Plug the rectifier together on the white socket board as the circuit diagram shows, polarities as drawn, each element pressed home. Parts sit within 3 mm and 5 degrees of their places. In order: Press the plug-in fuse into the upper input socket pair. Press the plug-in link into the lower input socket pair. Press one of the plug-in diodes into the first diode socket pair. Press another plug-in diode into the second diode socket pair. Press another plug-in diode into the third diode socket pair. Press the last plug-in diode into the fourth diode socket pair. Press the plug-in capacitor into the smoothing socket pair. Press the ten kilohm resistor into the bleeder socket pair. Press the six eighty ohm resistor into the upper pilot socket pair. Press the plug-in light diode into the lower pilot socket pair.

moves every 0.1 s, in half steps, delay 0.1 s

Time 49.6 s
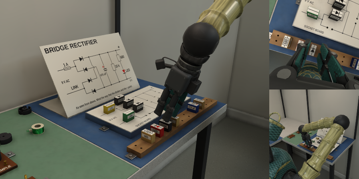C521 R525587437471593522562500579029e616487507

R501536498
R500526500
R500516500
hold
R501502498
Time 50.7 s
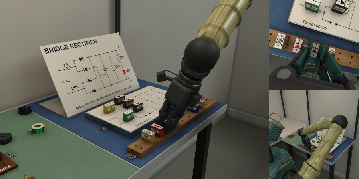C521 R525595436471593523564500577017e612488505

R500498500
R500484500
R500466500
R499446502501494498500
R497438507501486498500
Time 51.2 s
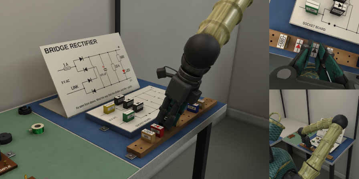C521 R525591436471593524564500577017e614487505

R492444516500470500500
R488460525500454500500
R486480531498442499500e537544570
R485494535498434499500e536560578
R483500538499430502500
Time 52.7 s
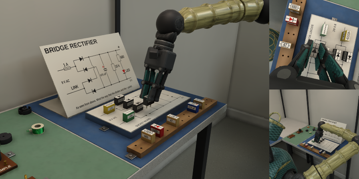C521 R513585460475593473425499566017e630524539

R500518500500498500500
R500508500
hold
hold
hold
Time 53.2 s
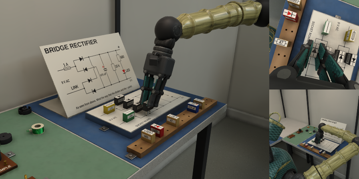C521 R513589460476593473423499564017e629526540

R501502498
R499506497
R499510497
R501514498
R500518500
R500522500e499516504
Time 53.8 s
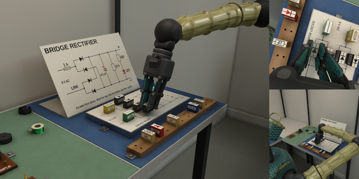C521 R513590460476593473423499564017e629527540

R501522498e499516504
R501524498e499514504
R501532498
R501536498501500498500
R501536498
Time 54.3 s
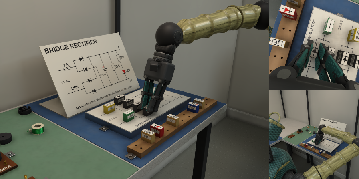C521 R513593460475593472423498564017e629530541

R501534498
R501522498
R501510498
R501502498
R501498498
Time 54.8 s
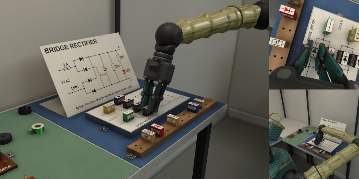C521 R513593460475593473423498564017e629529541

R501496498
hold
hold
R501496498500500500512
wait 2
R500500500
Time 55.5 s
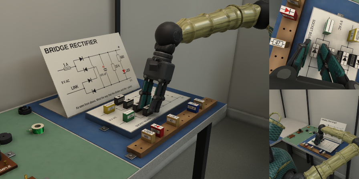C521 R513593460476593473423498564029e629529540

hold
R500496500
R500492500
R500488500
R502480501500498500500
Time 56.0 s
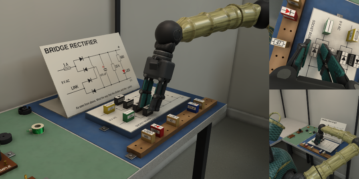C521 R513592460476593473423499564029e629528540

R504466501501494498500
R514460503503482497500
R528466506508464497500
R541476511511450494500
R550488515514440492500
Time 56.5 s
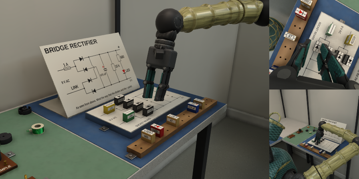C521 R518583461483595473412498547029e630526540

R553496514515432495500
R555498513517430496500
R555498513516432498500
R555498513517432500500
R557500513516432502500e520502510
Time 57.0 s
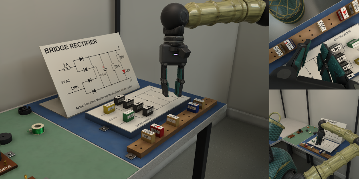C521 R533582465501598483401498486029e633526541

R560500512516432504500e525506514
R557508513515434506500
R553516512514438508500
R544526508510450506500
R528536506507468505500
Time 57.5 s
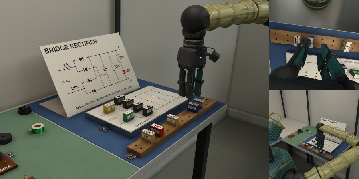C521 R548584469501600498428499431029e640527545

R514542503503482503500
R506544500
R503536499
R498524499
R498514499
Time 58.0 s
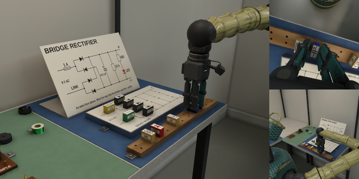C521 R551595470499600500436500423029e643532548

hold
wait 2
R501500498500500500471
hold
R500500500
hold
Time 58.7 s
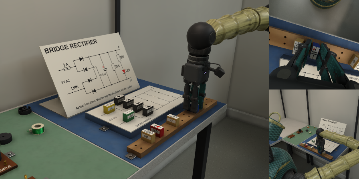C521 R551596470499600500436500423018e643533548

hold
hold
R500492500
R500476500
R498458499500502500500e501486496
R497440501500506500500e502480494
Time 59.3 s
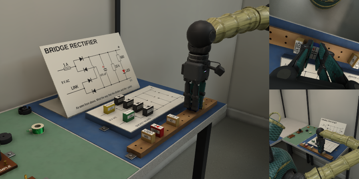C521 R551594470499600500436499423017e643532548

R492438503500518500500
R485448505501536498500
R478466507501552498500
R472484511500562500500
R472494513500568500500
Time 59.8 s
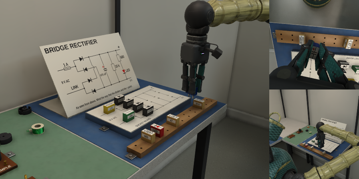C521 R549580471499600500422500438017e643524545

R472498511500568500500e488488491
R472498511502568501500
R473498513502570501500
R472496511500570500500
R472498511500568500500
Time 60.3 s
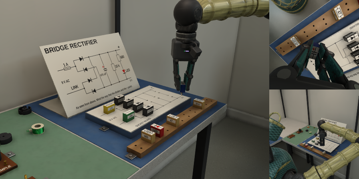C521 R540579475500600501400500505017e640519542

R472498513502568501500
R474500512502570501500e487488489
R472500511500568500500
R472502513500568500500
R472500511500570500500
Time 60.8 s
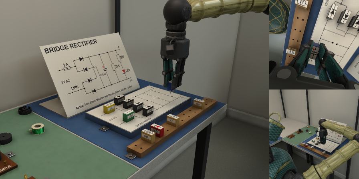C521 R533579478500600500424500565017e636515539

R472498511502570501500
R474500512502568501500
R474502512500568500500
R472502511501568503500e487490489
R472500513502568501500
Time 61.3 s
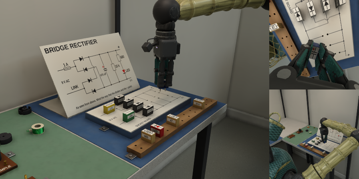C521 R525579481501600500481500598017e632509534

R472502513500570500500
R472506511500570500500
R475514510502564501500
R479524509502556501500
R484530507502542501500
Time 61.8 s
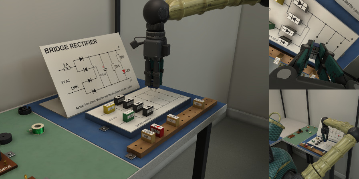C521 R517581485500600500545500589017e628506530

R492534505500524500500
R496530500500512500500
R500524500
R501514498
hold
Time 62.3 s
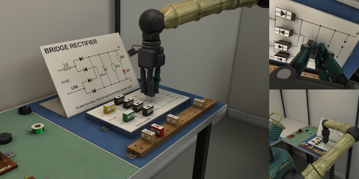C521 R515589486500600500564500577017e625507529

hold
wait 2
R499502502
R499506502499500502500
R500512500
R500514500
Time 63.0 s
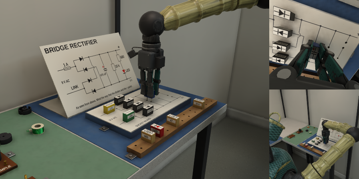C521 R515590486500600500564500577017e625508529

R500516500
R500520500
R501522498
R501524498
R500530500
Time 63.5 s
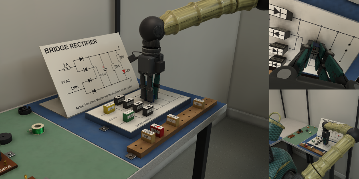C521 R515594486499600500564500577017e624510530

R500536500
hold
hold
R500524500
R500512500
R500504500
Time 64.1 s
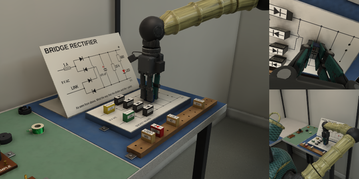C521 R515594486499600500564500577017e624510530

R500498500
hold
hold
R500498500500500500512
R500496500
hold
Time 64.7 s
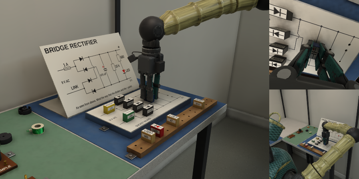C521 R515594486499600500564500577018e624510530

hold
R501500498
R501498498
R500492500
R500486500
R505474498
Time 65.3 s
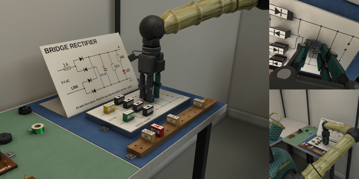C521 R515593486499600500564500577029e624509530

R514460497502500501500
R538456491506500507500e542470508
R568462483510500512500e569462516
R598472478515500517500e593456521
R619486475518500520500
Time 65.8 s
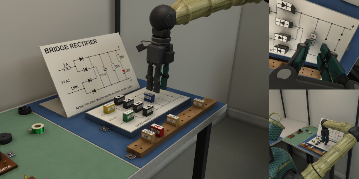C521 R521584485496600503564500577029e634502531

R627500471518500520500
R620512473516500519500
R596526479511500515500e568490513
R563538486507500509500e534504513
R533542491505500504500e505510508
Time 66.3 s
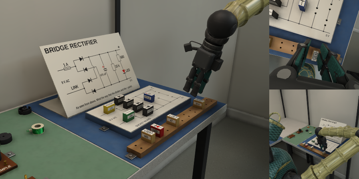C521 R555585478475595520564501577029e660493536

R512542496
R503534499
R500524500
R500514500
hold
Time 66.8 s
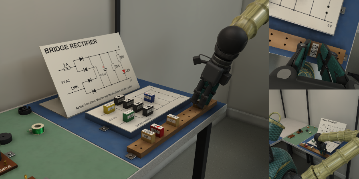C521 R559594477473594522564500577029e659496537

hold
hold
R498500499500500500471
hold
R501500498
hold
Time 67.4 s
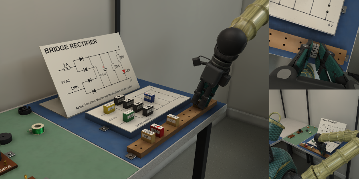C521 R559595477473594522564500577017e658496537

R500490500
R500476500
R495456502
R487436506
R466434515
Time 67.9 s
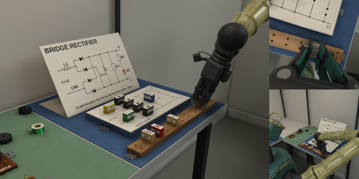C521 R559590477473594522564500577017e661494537

R438446528
R411468541e460506493
R393490551e440518494
R392510553e435522492
R405526547e436526493
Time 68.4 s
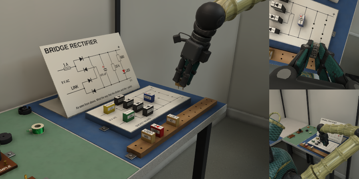C521 R540578486474594521564500577017e654493534

R430536533e448526497
R459540518
R482536508
R495526502
R500514500
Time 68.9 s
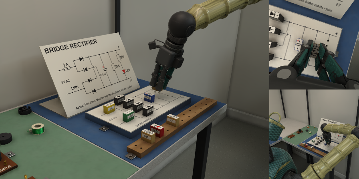C521 R523587494474594522564500577017e642499533

hold
hold
hold
R500504500
R500508500
R498512499
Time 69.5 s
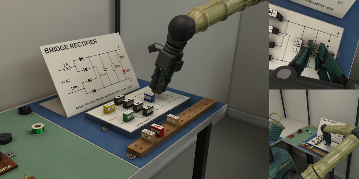C521 R523589494473594522564500577017e641500534

R499514497
R501516498
R501520498
R500524500
R500524500
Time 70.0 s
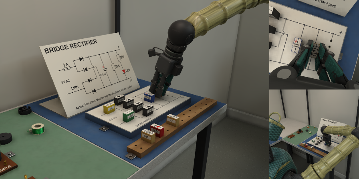C521 R523593494473594522564500577017e640501534

R501528498
R501534498
R501536498
R500534500
R500522500499500497500
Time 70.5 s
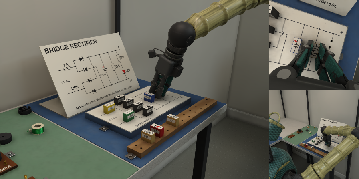C521 R523593494473593523564500577017e640501534

R500510500
R500502500
R501496498
hold
hold
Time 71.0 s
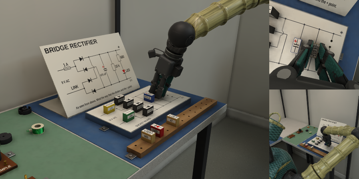C521 R523593494473594522564500577017e640501534

R501498498500500500500
hold
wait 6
R500498500500500500512
R500496500
R501496498
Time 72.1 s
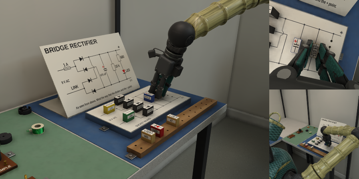C521 R523593494473594522564500577020e640501534

R501498498501500498500
hold
R500498500
R500494500
R500488500
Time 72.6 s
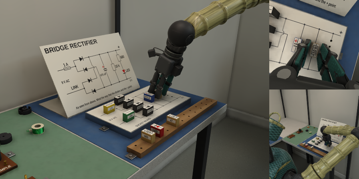C521 R523592494474594523564499577029e640501533

R500482500
R500468500
R500458496
R496458481
R493468463
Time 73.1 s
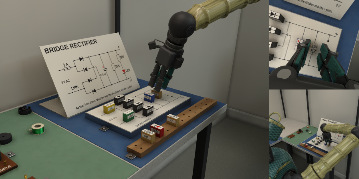C521 R523584493473594523564500577029e642498532

R488482431500500500500
R485492400
R483494382501500503500
R482496375e433476440
R482498373501500503500e428480436
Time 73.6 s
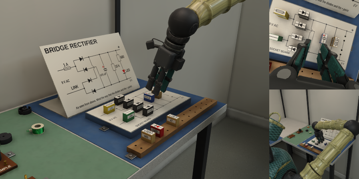C521 R520581473473593523564500577029e632491522

R480502373
R480502373
R482504375502500501500
R482512384501500503500
R486522398
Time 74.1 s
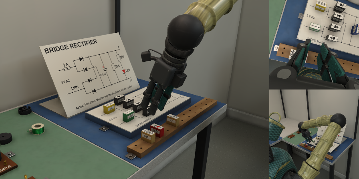C521 R514582434471593525564499577029e612485502

R489532427499498502500
R493540457
R498542482
R500540496500500500500
R502528501
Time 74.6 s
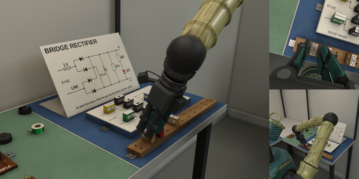C521 R512592420470592525564500577029e600487489

R502518501
hold
R500502500
hold
hold
R500500500500500500471
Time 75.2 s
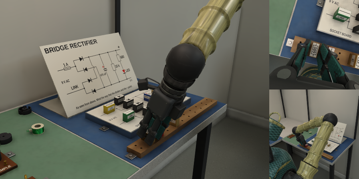C521 R512595420470592525564500577029e598489489

hold
hold
hold
R500496500
R500482500
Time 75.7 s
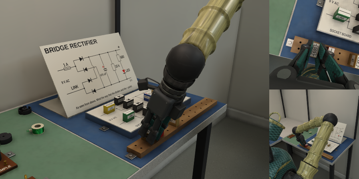C521 R512595420470592525564500577017e598489489

R499464502
R501442509
R504432523
R509436549e546486541
R511452577
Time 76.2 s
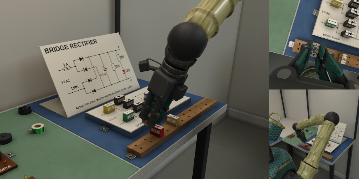C521 R513582424470592525564500577017e604484491

R513474601
R517490612
R518496614
R518498616
R518500616
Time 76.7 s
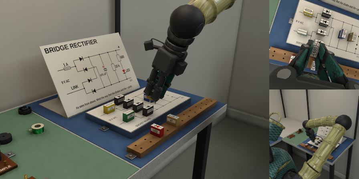C521 R517576449470592524563500577017e621485510

R516500615
R516500615
R518502616
R518506614e561532553
R517512612
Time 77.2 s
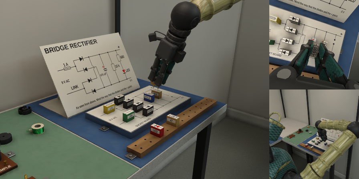C521 R522577485470592524564500577017e638491526

R513526599
R510534581
R509540550
R504536523
R502526507
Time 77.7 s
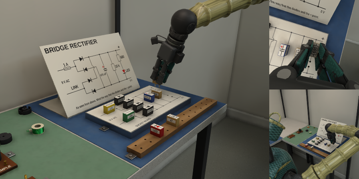C521 R525584507471592524564500577017e649500537

R500518500
R501510498
hold
hold
hold
hold
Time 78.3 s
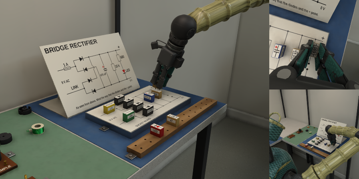C521 R525589508471592525564500577017e649501537

hold
R498498499
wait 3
R501502498499500502500
R501506498
R501510498
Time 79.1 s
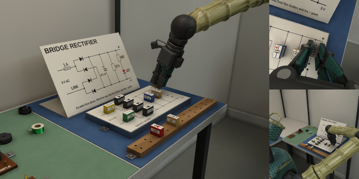C521 R525589508470592525564500577017e649502537

R500514500
R500518500
R501520498
R499522497
R499522497
